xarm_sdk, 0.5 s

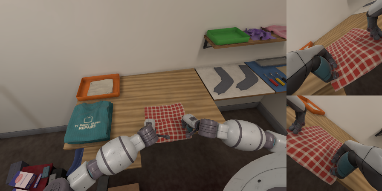R 671 -108 804, 11 0 -99, 99 8 11, 17, tips 21 37 153, 30 75 155, 6 75 155. L 683 122 804, 10 -1 -99, -99 11 -10, 16, tips 21 -39 154, 30 -75 155, 6 -75 155. Base. Camera 180 196 1660, 71 -6 -71, -15 -99 -6
right.set_servo_cartesian([671.4, -108.2, 804.0, 173.7, 0.6, 94.5])
right.set_gripper_position(123)
right.move_thumb(21.3, 37.4, 153.3)
right.move_index(29.6, 75.3, 154.8)
right.move_middle(5.6, 74.9, 154.5)
left.set_servo_cartesian([683.4, 122.5, 804.3, -174.2, 0.0, -96.5])
left.set_gripper_position(112)
left.move_thumb(21.2, -38.9, 153.7)
left.move_index(29.6, -74.9, 154.7)
left.move_middle(5.8, -75.0, 154.7)
base.move(0.0, 0.0, 0.0)

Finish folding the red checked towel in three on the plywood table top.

right.set_servo_cartesian([671.3, -108.5, 813.4, 173.5, 0.6, 94.4])
right.set_gripper_position(108)
right.move_thumb(21.8, 40.4, 153.4)
right.move_index(29.5, 74.9, 154.8)
right.move_middle(5.7, 75.3, 154.8)
left.set_servo_cartesian([682.7, 122.3, 813.8, -174.1, -0.1, -96.5])
left.set_gripper_position(105)
left.move_thumb(21.2, -40.0, 153.1)
left.move_index(29.6, -75.6, 155.2)
left.move_middle(5.8, -74.9, 154.8)
base.move(0.1, -0.2, 0.0)
